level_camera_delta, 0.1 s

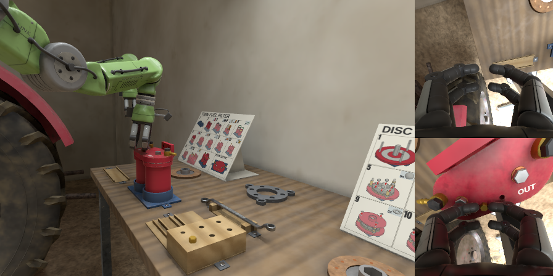R -221 156 799, -13 99 -2, 14 0 -99, 13, tips 19 -15 130, 18 15 130, -18 15 130, -18 -14 130. L -367 77 1182, 0 100 0, 33 0 -94, 15, tips 19 15 131, 18 -16 131, -18 -15 131, -18 16 131. Base. Camera 1109, 0 14 99, 100 -2 0

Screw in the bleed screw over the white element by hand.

R500501496500476500496t500505500i500501500m500495500r500505500 L500500500500500500501t500500500i500500500m500501500r500500500 B500500500
